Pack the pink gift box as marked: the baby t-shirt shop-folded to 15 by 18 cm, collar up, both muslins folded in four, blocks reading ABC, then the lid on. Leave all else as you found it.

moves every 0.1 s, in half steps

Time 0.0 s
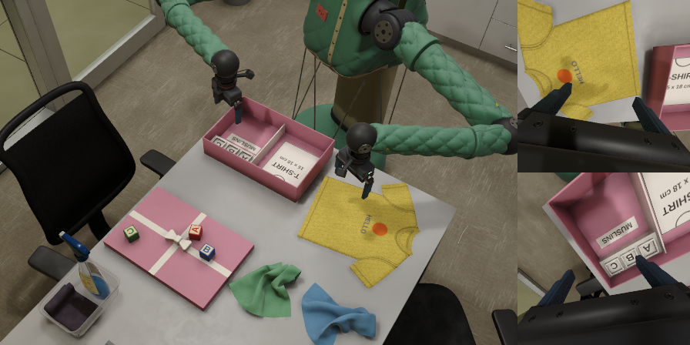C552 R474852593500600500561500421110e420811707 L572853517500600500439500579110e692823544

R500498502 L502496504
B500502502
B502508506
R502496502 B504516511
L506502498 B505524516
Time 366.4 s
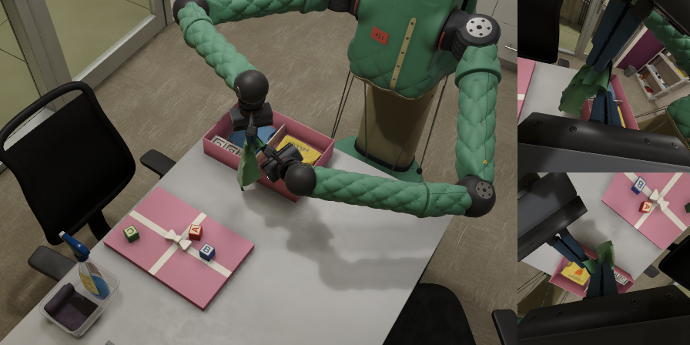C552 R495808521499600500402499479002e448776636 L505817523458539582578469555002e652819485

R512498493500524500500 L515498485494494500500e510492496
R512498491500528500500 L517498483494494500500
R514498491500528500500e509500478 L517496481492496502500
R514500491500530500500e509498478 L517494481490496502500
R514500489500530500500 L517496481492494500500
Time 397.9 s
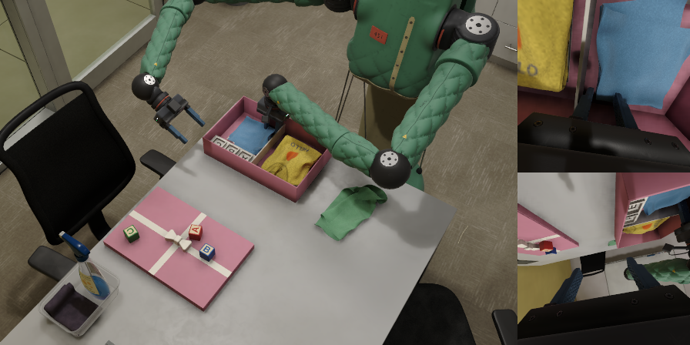C552 R449845562573547450557500582080e443808711 L513886603497600502418497557036e597819508

L502502502
hold
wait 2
L504498500
L502500500
L502502500
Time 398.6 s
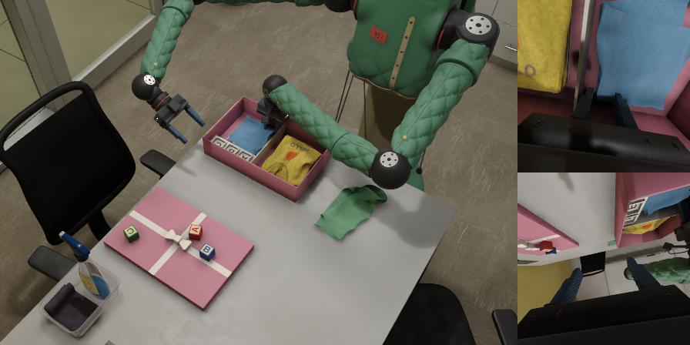C552 R449845562573547450557500582080e443808711 L513886603497600502418497557036e597819508

hold
L502500500
L502500502500500500495
L502502502
L500502502500500500491
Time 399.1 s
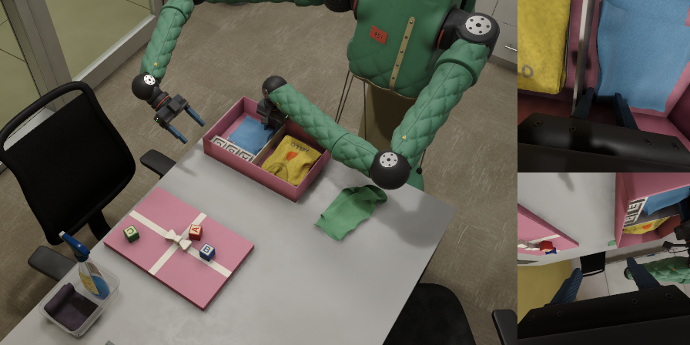C552 R449845562573547450557500582080e443808711 L512887603497600502418497557036e597820508

L498500504
L496500504500500500486
L496500504
L498500504500500500493
L498500504
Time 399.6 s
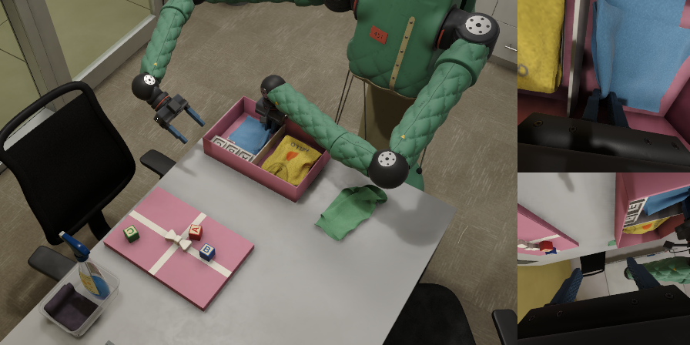C552 R449845562573547450557500582080e443808711 L511887604497600502418496557016e596820509

R504496500 L498500504500500500495
L498500504
L498502504500500500494
L496500506500500500494
L492500506
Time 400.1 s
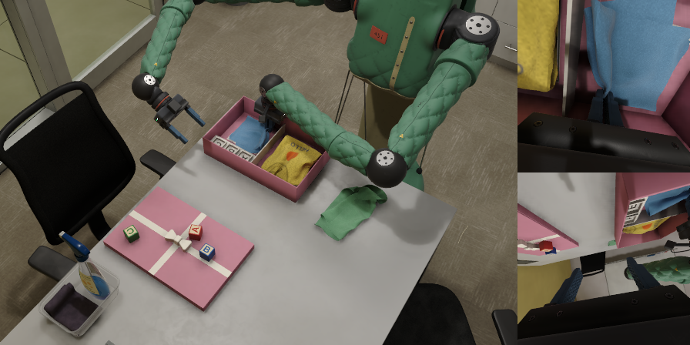C552 R449845562573547450557500582080e443808711 L510887605497600502418496557004e595820510

L494500506
hold
hold
L502500500
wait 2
L502496500
L500492500
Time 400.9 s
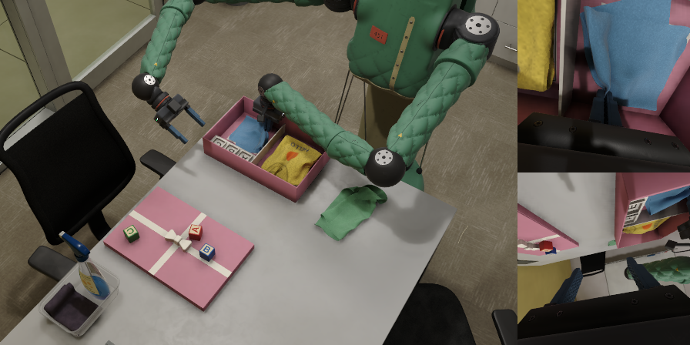C552 R449845562573547450557500582080e443808711 L509887605497600502418497556003e594820511

L500484500498500498495
L498474500
L496466498
L494460496500500498500
L490452494
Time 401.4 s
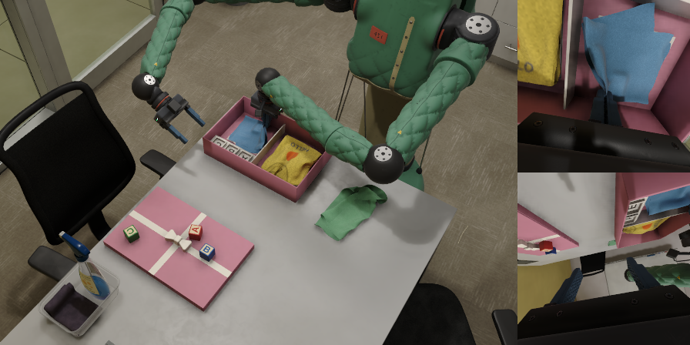C552 R449845562573547450557500582080e443808711 L507879605499600501417499556002e592817511

L486446493498502498500
L485444489498504498500
L483442487498506498500e488468503
L485444487498506500500e488464503
L485444487500506500500
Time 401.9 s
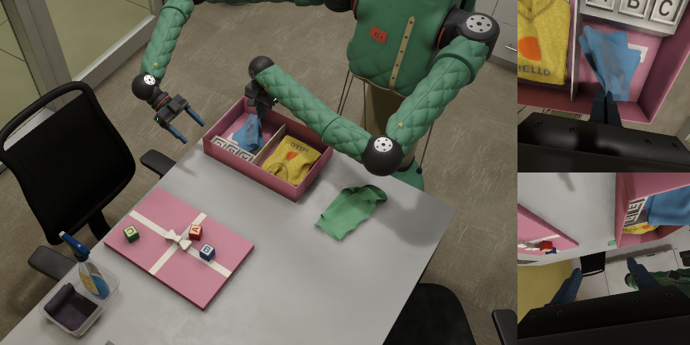C552 R449845562573547450557500582080e443808711 L502864601500600500420500560002e590807511

L485442485500510500500
L487444485500512500500
L487446485500514500500
L487444481500514500500
L487444481500516500500
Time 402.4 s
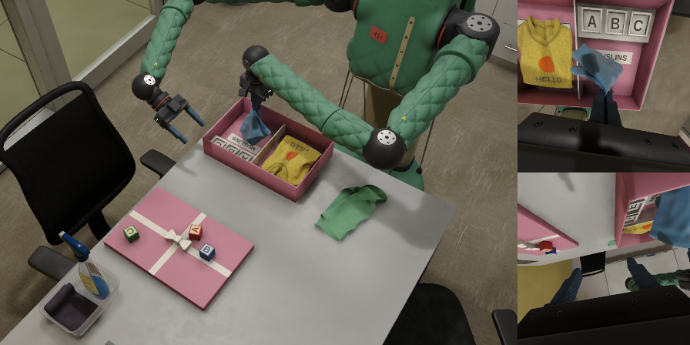C552 R449845562573547450557500582080e443808711 L498850596500600500428500569002e589799510

L487446479500518502500
L491446474500520500500e500470498
L495448472500522500500
L495448472500522500500
L497450470500524500500
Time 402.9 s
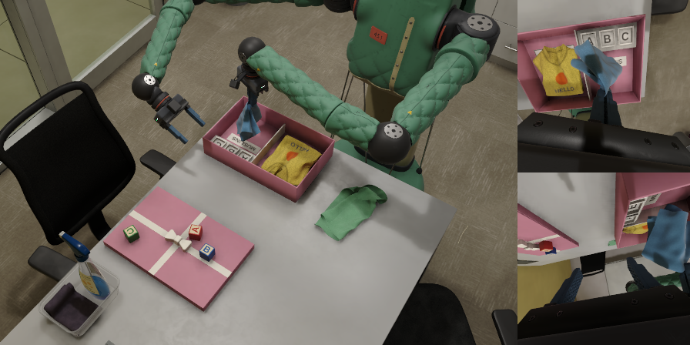C552 R449845562573547450557500582080e443808711 L495836589500600501443500582002e591790508

L498452466498526500500
L498456462498526500500
L496462460500528500500
L496470458500530500500
L494476456500530500500
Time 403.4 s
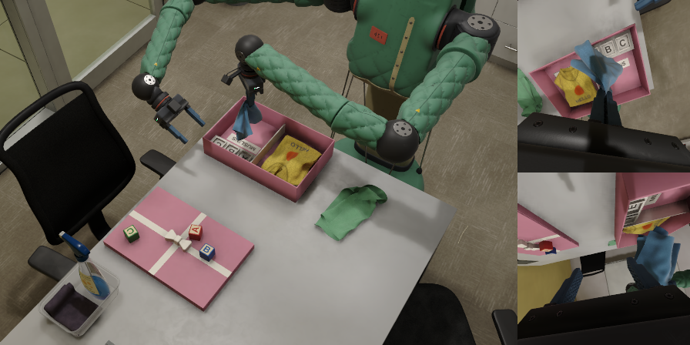C552 R449845562573547450557500582080e443808711 L493826578501600500468500595002e595785505

L494482456500528500500
L494484454500528502500
L494484452500530502500e510494494
L494486452500530500500
L492488452498530500500
